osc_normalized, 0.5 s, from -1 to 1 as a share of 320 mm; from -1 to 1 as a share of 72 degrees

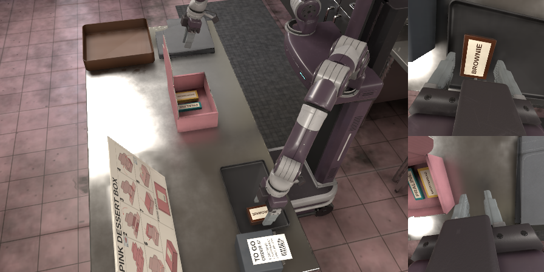R 548 -239 161, 28 5 -96, -1 -100 -6, 30. L 459 535 40, 18 -1 -98, -1 -100 1, 73. Base. Camera 791 1061 1086, -16 -63 -76, -97 23 1

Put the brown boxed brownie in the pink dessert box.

[-0.001, -0.001, 0.000, 0.000, 0.000, 0.000, 0.36, 0.000, -0.001, -0.063, 0.004, 0.002, -0.007, -0.08, 0.000, 0.000, 0.000]
